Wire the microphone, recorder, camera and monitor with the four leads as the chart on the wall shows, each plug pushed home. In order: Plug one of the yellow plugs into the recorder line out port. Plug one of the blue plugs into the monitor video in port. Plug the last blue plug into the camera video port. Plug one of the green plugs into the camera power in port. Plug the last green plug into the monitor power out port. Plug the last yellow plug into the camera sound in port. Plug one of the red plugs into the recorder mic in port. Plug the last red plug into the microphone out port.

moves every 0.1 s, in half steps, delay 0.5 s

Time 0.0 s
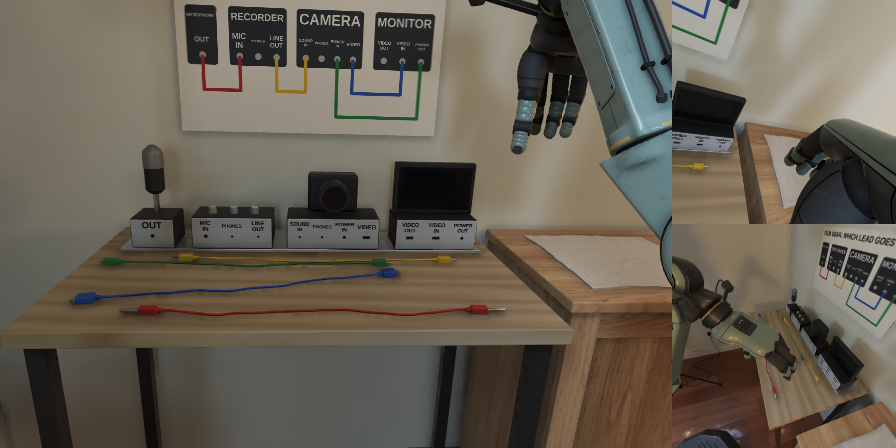C517 R571516419497599513555491583115t519487648i527625649m505626650r484626645e582529334

hold
B500500503
B500500511
B500500522
B500500533
R496500498 B500500543
B500500550
B500500556
B500500560
B500500562
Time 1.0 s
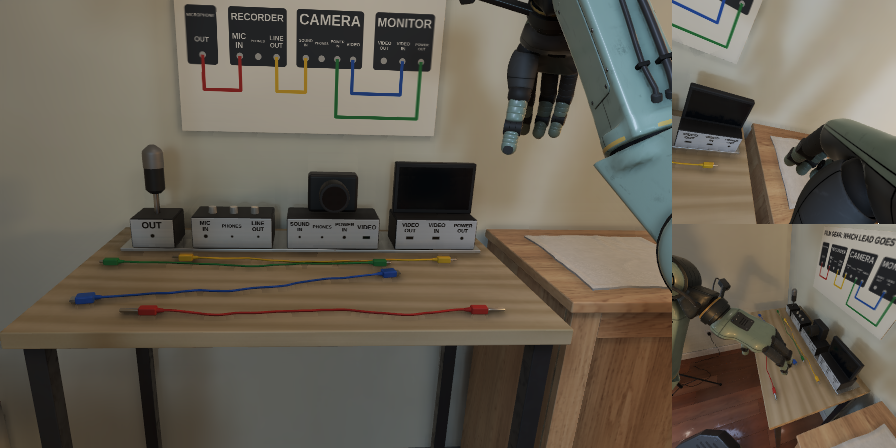C517 R565516417496599513551491586115t519487648i527625649m505626650r484626645e580529333

B500500561
B500500559
B500500555
B500500549
B500500540
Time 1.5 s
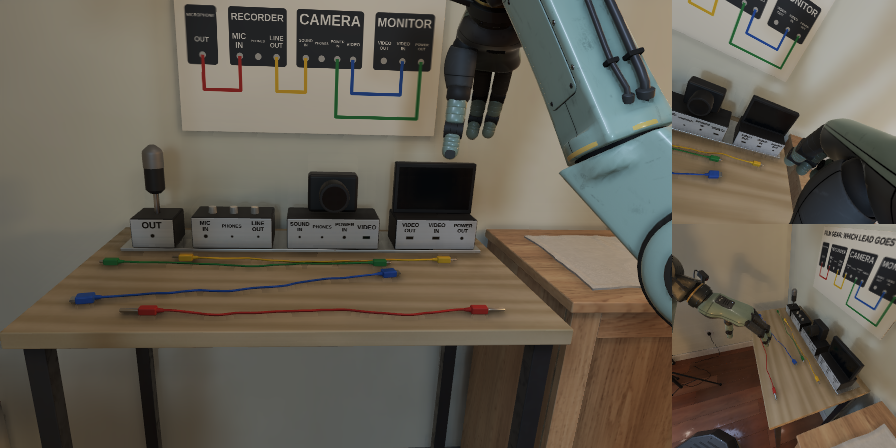C517 R536516403494599512530491595115t519487648i527625649m505626650r484626645e570529324

B500500531
R501500502 B500500521
B500500511
R503500503 B503500502
B511500499
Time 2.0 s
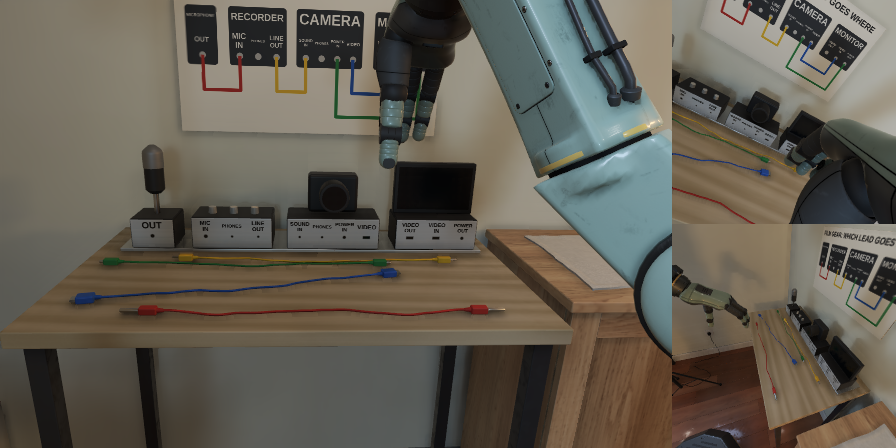C517 R515516387492599510512491599115t519487648i527625649m505626650r484626645e564529317

B521500499
B531500499
B539500499
B546500499
B552500499
